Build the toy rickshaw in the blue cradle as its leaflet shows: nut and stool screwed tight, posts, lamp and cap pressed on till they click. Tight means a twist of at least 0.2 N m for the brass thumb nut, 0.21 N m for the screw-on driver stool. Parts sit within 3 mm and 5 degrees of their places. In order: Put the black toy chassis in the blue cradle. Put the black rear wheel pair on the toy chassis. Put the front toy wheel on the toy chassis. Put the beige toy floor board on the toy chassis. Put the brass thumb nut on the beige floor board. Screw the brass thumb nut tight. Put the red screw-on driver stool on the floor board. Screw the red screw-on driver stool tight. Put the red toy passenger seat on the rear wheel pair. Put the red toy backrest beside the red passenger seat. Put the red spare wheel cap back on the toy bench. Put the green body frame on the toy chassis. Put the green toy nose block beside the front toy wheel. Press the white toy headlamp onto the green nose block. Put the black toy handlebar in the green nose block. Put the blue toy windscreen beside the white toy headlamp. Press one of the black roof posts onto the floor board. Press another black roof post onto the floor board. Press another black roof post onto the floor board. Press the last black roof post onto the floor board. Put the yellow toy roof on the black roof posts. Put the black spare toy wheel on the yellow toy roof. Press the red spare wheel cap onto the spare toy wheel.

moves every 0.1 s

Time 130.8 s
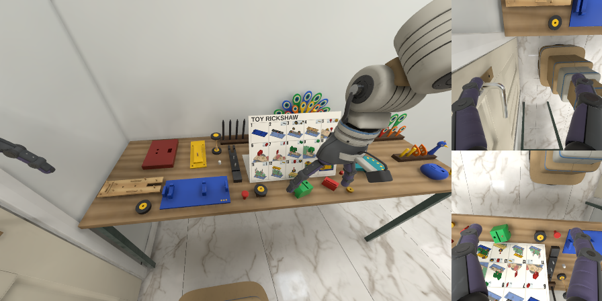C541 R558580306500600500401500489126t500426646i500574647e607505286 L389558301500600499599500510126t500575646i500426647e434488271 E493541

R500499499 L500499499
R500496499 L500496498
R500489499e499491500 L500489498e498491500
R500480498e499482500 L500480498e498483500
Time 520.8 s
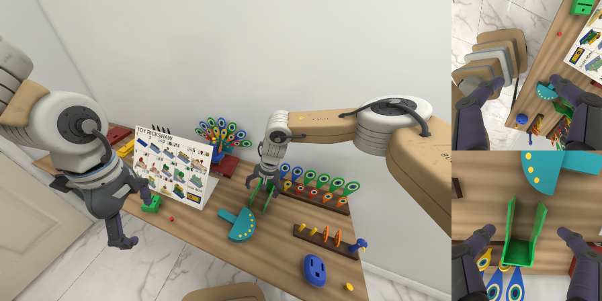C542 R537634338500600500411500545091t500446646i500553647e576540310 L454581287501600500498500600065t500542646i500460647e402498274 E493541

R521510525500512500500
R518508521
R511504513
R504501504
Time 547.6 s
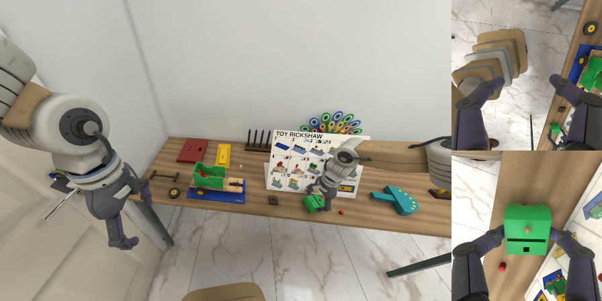C542 R599656337500600500485500599052t500466645i500534646e611551295 L453582287500600500498500600065t500542646i500460647e401498274 E493541

Rt500536487
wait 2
R500493498
R499487498500499499500
R495480496500495499500
R489474494500490500500
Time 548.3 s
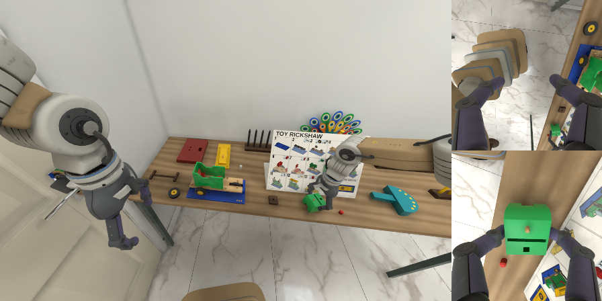C542 R598652336500600500483500598052t500466645i500534646e612549294 L453582287500600500498500600065t500542646i500460647e401498274 E493541

R479472488500479500500
R470472483500470500500e501480500
R463472480500462500500e498480503
R461473478500459500500e492481504
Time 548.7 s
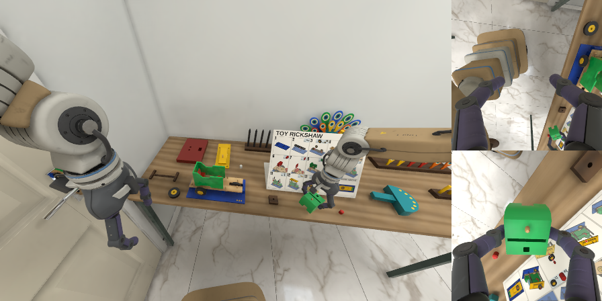C542 R588640331500600501447500585052t500466645i500534646e614540293 L453581287500600500498500600065t500542646i500460647e401498274 E493541

R458473477500456500500e488482507
R458474476499456500500e485482509
R459474477499457500500e482482510
R459473477499457500500
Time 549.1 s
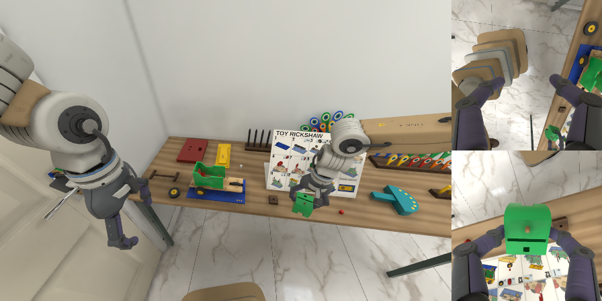C542 R571630322500600501408500539052t500466645i500534646e610533296 L453581287500600500498500600065t500542646i500460647e401498274 E493541

R458473477500456500500
R458474476500456500500
R458474477499457500500
R459474477499457500500e468480510
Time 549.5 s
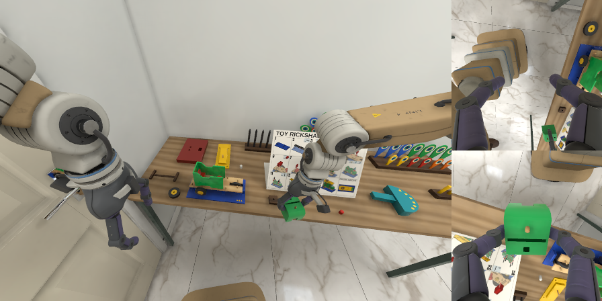C542 R554620313500600501403500477052t500466645i500534646e600525300 L454581287500600500498500600065t500542646i500460647e402498274 E493541

R459473477499457500500e466478508
R459473477500457500500e463476505
R460475477500458500500
R464477479500462500500
